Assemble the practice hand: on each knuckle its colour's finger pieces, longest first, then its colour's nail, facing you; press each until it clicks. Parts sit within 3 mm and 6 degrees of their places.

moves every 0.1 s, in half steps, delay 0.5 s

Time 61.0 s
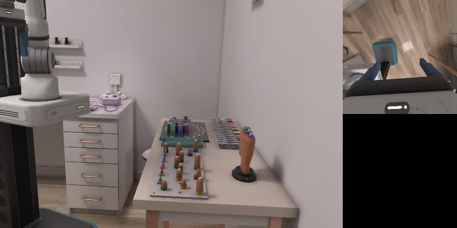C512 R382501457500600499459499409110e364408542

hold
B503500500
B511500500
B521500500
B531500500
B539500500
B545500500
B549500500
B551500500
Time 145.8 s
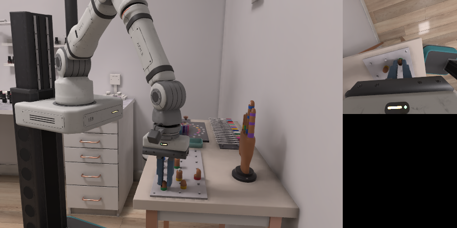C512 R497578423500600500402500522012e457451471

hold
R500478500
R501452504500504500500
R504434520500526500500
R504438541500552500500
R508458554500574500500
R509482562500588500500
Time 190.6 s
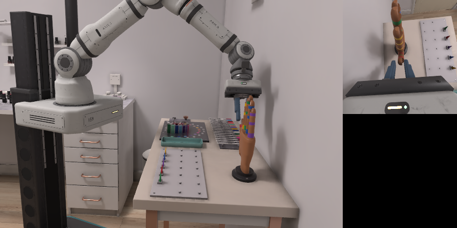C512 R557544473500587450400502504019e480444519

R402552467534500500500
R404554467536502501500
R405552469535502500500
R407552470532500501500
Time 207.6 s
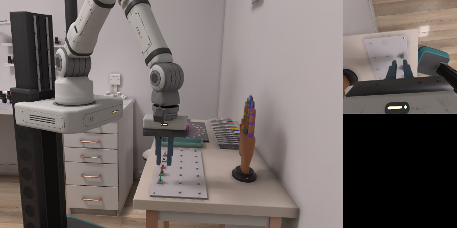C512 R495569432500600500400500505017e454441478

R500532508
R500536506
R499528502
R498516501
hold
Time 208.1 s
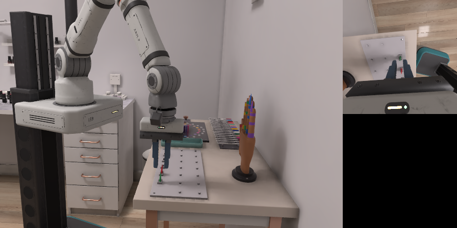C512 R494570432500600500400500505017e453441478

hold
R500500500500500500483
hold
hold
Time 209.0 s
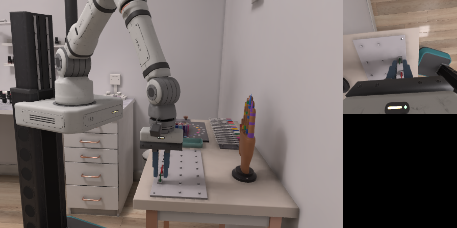C512 R494577433500600500400500505011e456445476

R505468503
R514436506
R539410517
R559404530
R575402533
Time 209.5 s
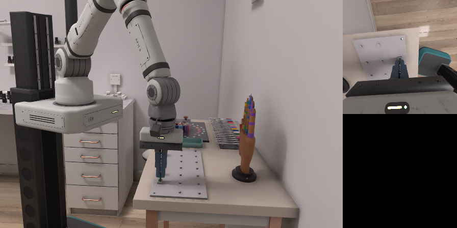C512 R494577433500600500400500505002e456445476

R578402537
R580404536
R581404538
R581404538
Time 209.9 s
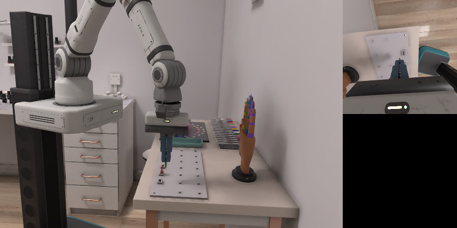C512 R499564435500600500400500505001e454440481

R581402538
R580404536
R584410535
R590426529
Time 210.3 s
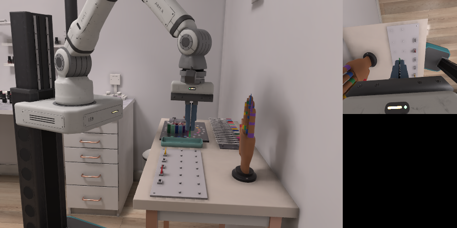C512 R515544443500600500400500505001e455434491

R592444520
R579468511
R560488505
R534498500
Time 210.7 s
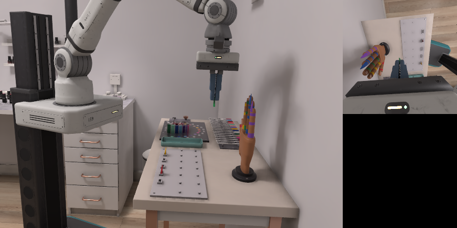C512 R530526450500600500400500505001e458432498

hold
hold
hold
R506510498
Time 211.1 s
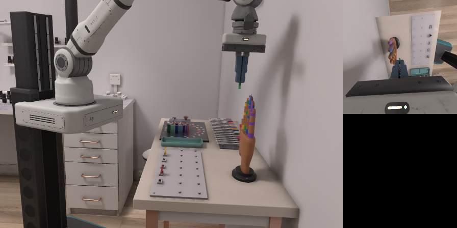C512 R549513455500600500400500505001e468439499

R512518498
R512524498
R508520500
R504518501
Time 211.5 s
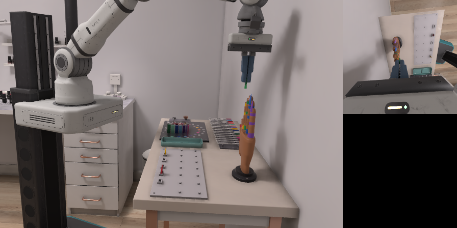C512 R552513454500600500400500505001e471442498

R506518500
R504516501
R502514499
R500514500
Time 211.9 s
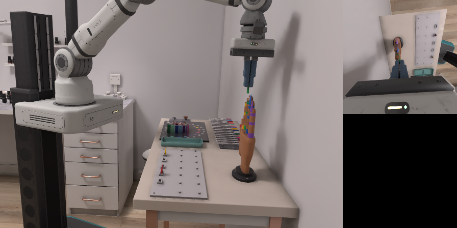C512 R554517454500600500400500505001e472445498

R500518500
R500522500
R502526499
R502526499
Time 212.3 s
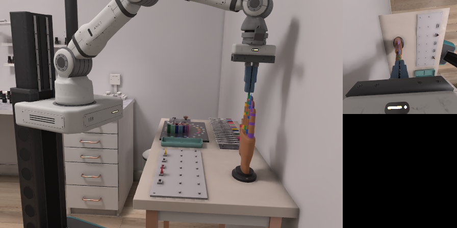C512 R554520454500600500400500505001e474446497

R502526499501500502500
hold
hold
R502514499
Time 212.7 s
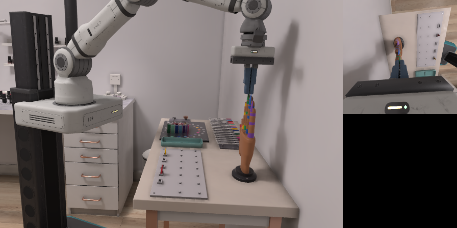C512 R554521454501600500400501505001e474446497

R502502499501500502511
R502500499
hold
hold
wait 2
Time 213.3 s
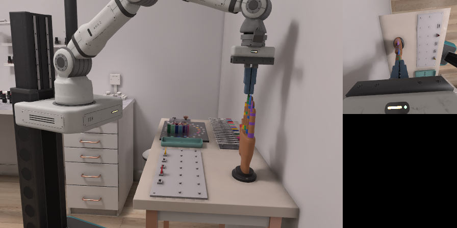C512 R554521454500600500400500505001e474447497

R496472501
R486450502500500500505
R449458505
R414494512
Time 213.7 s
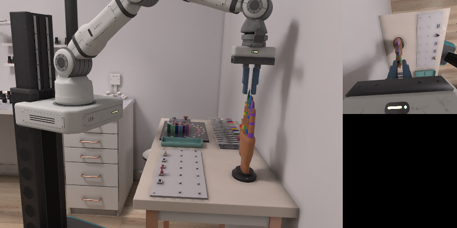C512 R555521454500600500400500505012e474447497

R401532524
R408560535
R421580543
R426586546
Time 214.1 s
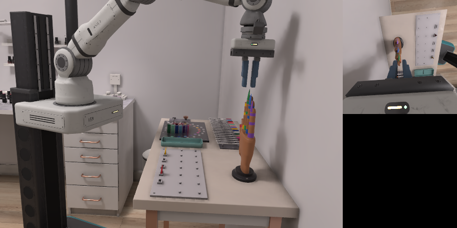C512 R553515454500600499400500505017e472445498

R429586547
R431586546
R431586546
R431586546
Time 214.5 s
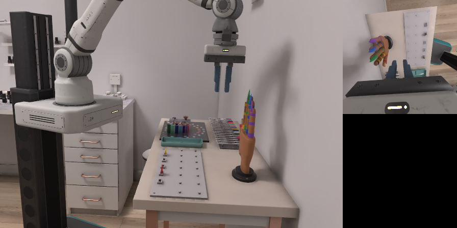C512 R534523460500600499400500505017e460431502

R431586546
R431584546
R434578545
R441570539
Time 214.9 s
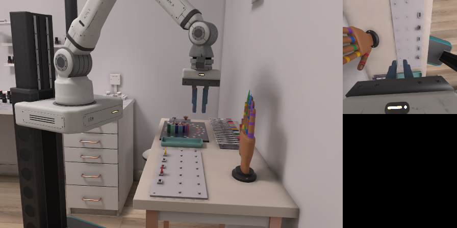C512 R519541469500600499400500505017e455427505

R453554531
R467538523
R483518512
R493506504
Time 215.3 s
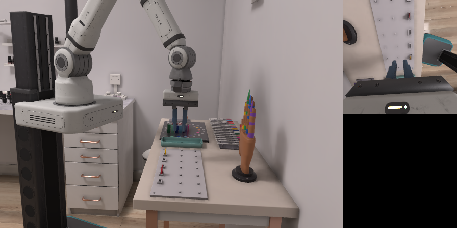C512 R505559479500600499400500505017e455427506

hold
hold
R500516500
R500534500
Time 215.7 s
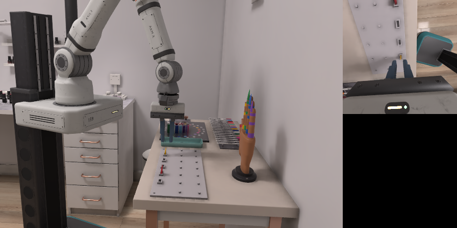C512 R497570485500600500400500505017e458429505

R502540501
R502530501
R500516500
hold
R500500500
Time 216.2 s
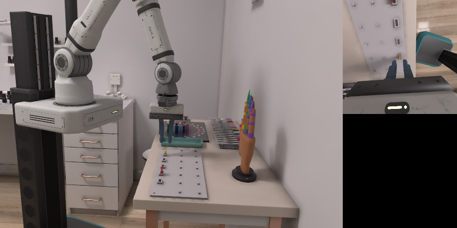C512 R496570485500600500400500505017e459430505

R501498502500500500482
hold
hold
hold
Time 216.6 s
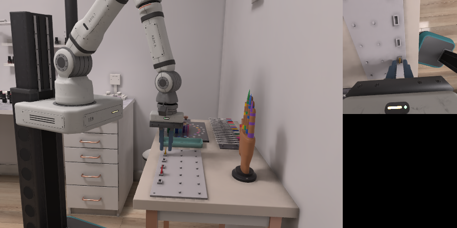C512 R497577485500600500400500505017e464434503

hold
R500500500
hold
hold
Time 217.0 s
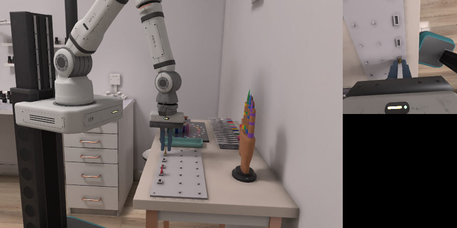C512 R497577485500600500400500505007e464434503

R503470497
R510440493
R536416481
R558410470
R574406461
R575406458
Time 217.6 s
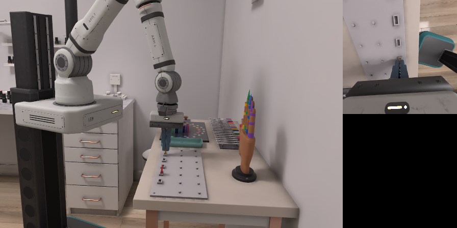C512 R497577485500600500400500505001e464434503

R575406458
R577408458
R577408459
R577408459
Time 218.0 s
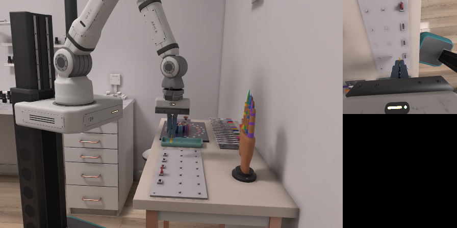C512 R503562482500600500400500505001e456427506

R579410459
R584416460
R587432465
R588448473
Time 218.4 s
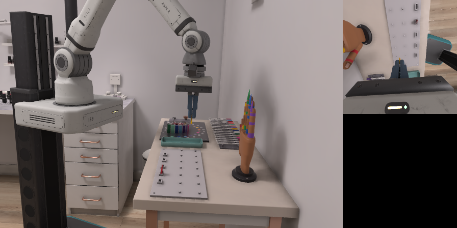C512 R519543473500600500400500505001e455426507

R577472485
R558490493
R532498496
hold
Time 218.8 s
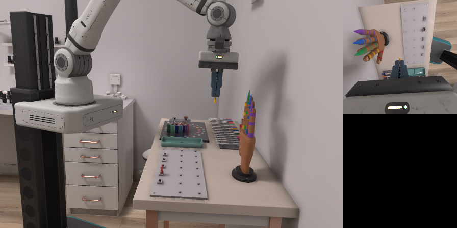C512 R535524464500600500400500505001e459430505

hold
hold
R506510500
R513518500
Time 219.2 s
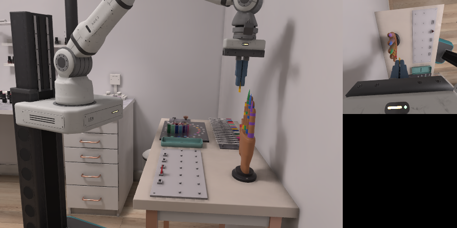C512 R550516461499600500400499505001e469439502

R513524500
R510522499
R506520500
R506516500
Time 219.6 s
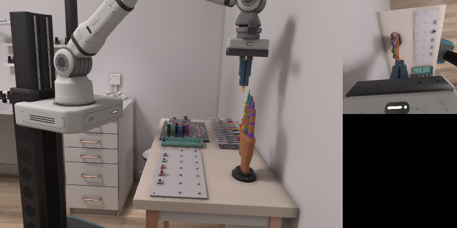C512 R552516460500600500400500505001e470440501

R504514501
R502512499
R502516499
R502518499
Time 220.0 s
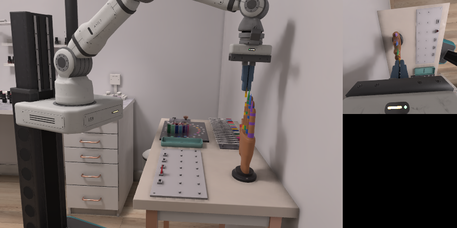C512 R554520460500600500400500505001e473443501

R500524500
R502528499
R502530499
hold
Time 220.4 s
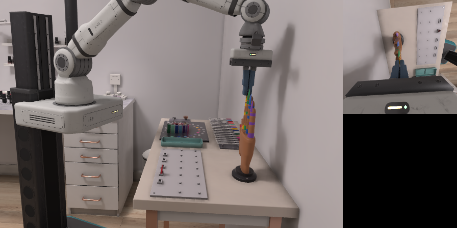C512 R555523460500600500400500505001e474445500

R502530499502500501500
hold
R502528499
R504516499
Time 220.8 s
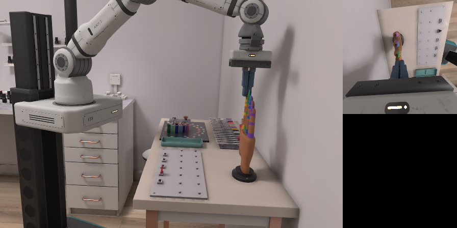C512 R555524460500600499400500505001e474445500

R504502499502500501511
R502500499
hold
hold
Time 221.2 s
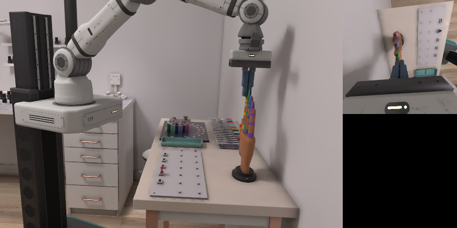C512 R555524460501600499400501505001e474445500

hold
hold
hold
hold
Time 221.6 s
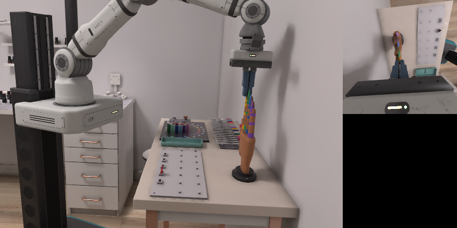C512 R555524460500600500400500505006e474445500

R494472500
R481450500500500500505
R441464499
R403504498
R390544490
R400572481
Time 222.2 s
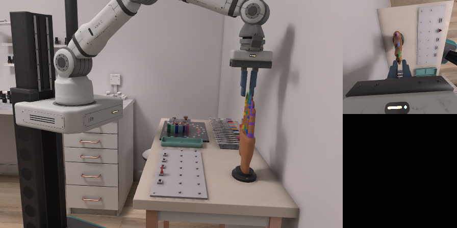C512 R555524460500600500400500505012e474445500

R411590475
R415594474
R415592474
R416594473
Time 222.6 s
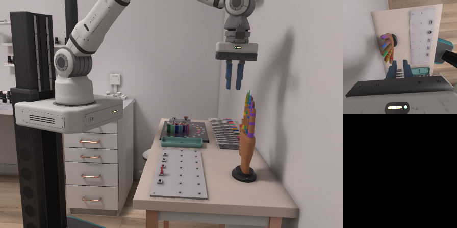C512 R541520460500600500400500505017e465436502

R416594473
R416594473
R419588475
R428580478
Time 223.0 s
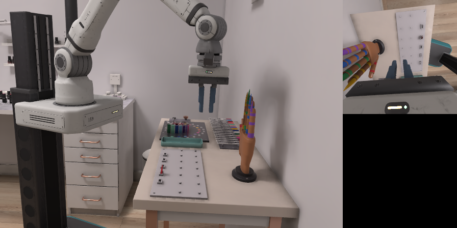C512 R523538455500600500400500505017e457431499

R442562482
R459542488
R477522494
hold
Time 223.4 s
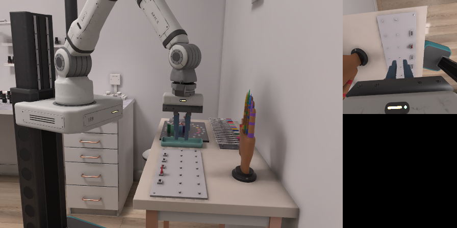C512 R505558449500600501400500505017e455433492

hold
hold
hold
R500512500
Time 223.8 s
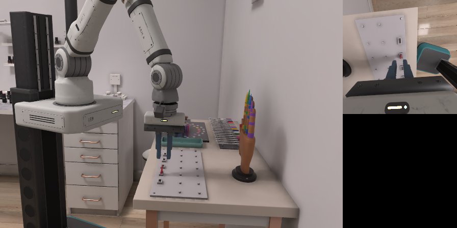C512 R495570446500600500400500505017e455437485

R500526500
R500530500
R500522500
R500510500
R500504500
hold
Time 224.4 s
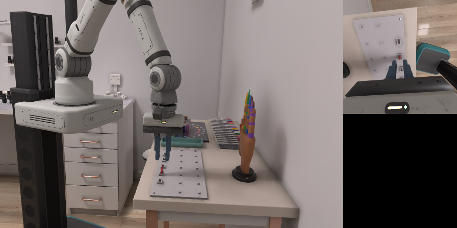C512 R494570446500600500400500505017e455437484

R500500500500498500483
hold
hold
hold
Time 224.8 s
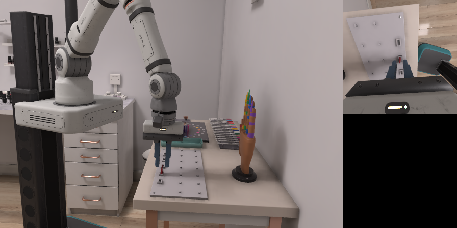C512 R494575446500600500400500505017e457440483

hold
hold
hold
hold
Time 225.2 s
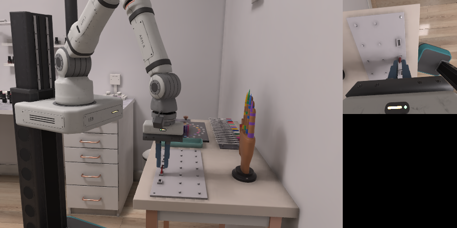C512 R494576446500600500400500504010e457440482

R505474503498500499500
R513446509496500499500
R537430526489500499500
R560434544485500500500
R578438556480500502500
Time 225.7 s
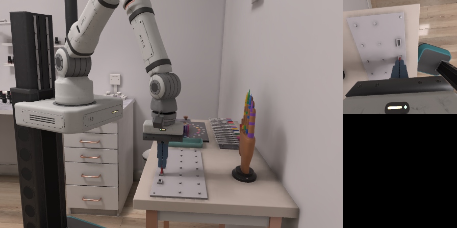C512 R494576446500600500400500504001e457440482

R581440559475500501500
R581442561473500502500
R583442560473500500500
R585442558471500501500
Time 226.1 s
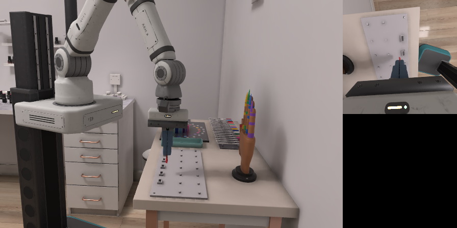C512 R499565449500600495400500504001e455435488

R583442558471500501500
R585442558473502502500
R589446552477502501500
R590458541479500500500
